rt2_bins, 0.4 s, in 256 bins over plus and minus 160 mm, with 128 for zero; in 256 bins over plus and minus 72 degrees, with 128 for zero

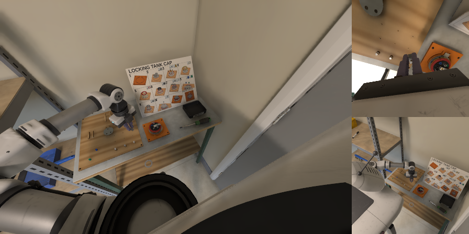R 669 43 881, 0 0 -100, 57 -82 0, 10. Base. Camera 240 -32 1390, 59 -27 -76, -41 -91 0

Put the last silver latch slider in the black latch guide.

0 124 104 128 128 128 155 255 128 128 128
